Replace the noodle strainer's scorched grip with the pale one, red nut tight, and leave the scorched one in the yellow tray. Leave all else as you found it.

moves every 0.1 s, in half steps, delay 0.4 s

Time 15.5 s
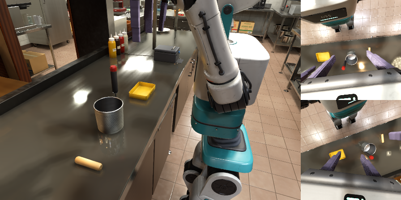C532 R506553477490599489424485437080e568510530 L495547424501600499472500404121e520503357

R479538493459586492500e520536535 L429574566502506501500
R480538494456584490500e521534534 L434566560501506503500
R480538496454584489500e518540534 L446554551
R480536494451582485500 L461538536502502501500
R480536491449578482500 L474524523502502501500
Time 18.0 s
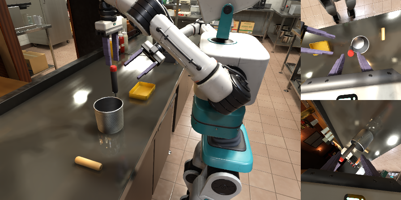C532 R481598469433541438572554457080e581562562 L462581454500600500463500407050e501523390

R496502498489504494500
R495502497489504494500e496514500
R497502494489504494500e498534504
R497502496489504494500e501550503 Le499500502
R496502498489506494500e502554501 Le499498502
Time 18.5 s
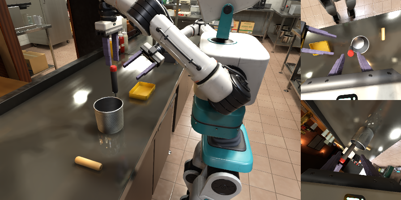C532 R480599468432538438573546449080e580563562 L462581454500600500463500407050e501523390

R496504500491506495500e500556496
R496502495489504494500e500560496
R496502495487504495500e502566492
R494502494485506494500e500576487
R493500496486506492500e499580481
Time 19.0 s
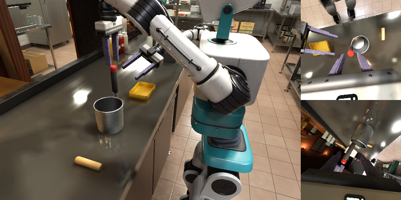C532 R478600467431536437572536441080e579572562 L462581454500600500463500407050e501523390

R493500496486506492500e497582476
R493500496485506494500e498584470
R492500498485508494500e497584462
R493500496486508492500e496580457
R491500495484508492500e494584447
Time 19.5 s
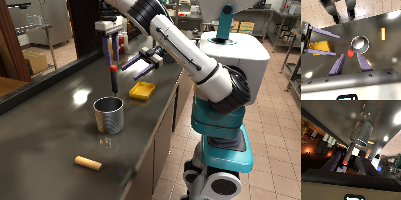C532 R477600466430532436571524434080e579591559 L462581454500600500463500407050e501523390

R489502494481508490500e492594430
R491504495482508491500e491582432
R496502498491504495500e496542461
hold
hold
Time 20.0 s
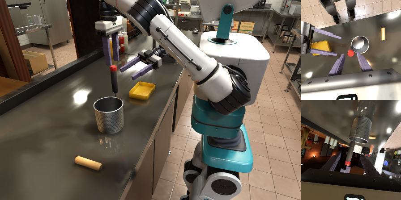C532 R475600465428528436568509427080e578614548 L462581454500600500463500407050e501523390

hold
hold
R490502490500500500485
R479504480e471520473
R466510466e457530457
R455514458e448536441
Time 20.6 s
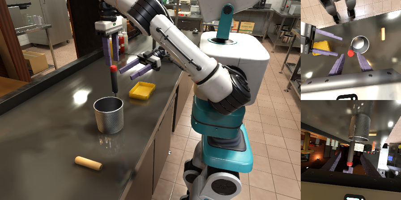C532 R474601465427526436566500425080e577625539 L462581454500600500463500407050e501523390

R455514460e453536432
R463512467500500500460e464530436
R476510478500500500460e478522452
R486506488500502500460e489514469
R495504497500502500473e497508485
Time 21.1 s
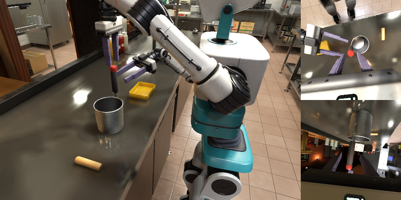C532 R467603458428526436566500425065e568630530 L462581454500600500463500407050e501523390

R498504499
L500500500
hold
hold
hold
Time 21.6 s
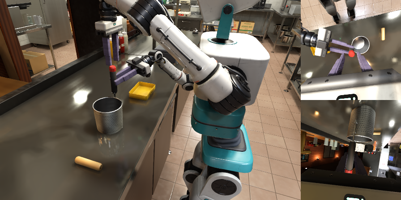C532 R461604452427525436566500425027e563635519 L462581454500600500463500407050e501523390

hold
R500506500e502504492 L499510497
R500510500e504508484 L497520496
R498514499e506512480 L496528495
R498516499e508512481 L497534496
R498518499e507508488 L498530499
Re506504494 L497520501
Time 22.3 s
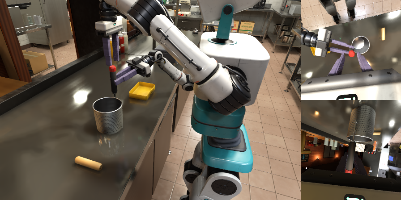C532 R461604452427525436566500425026e563636518 L463582454500600500463500407050e500523390

L498510499
L498504499
hold
L497500501500500500460
L497500501500500500460
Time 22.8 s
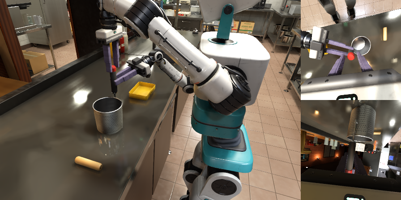C532 R461604452427524436566500425026e563638514 L462589453500600500463500407050e499525388

L497500501500500500460
hold
L498502499500500500460
L500502500500500500471
L498502499500496500500
L498502499500476500500
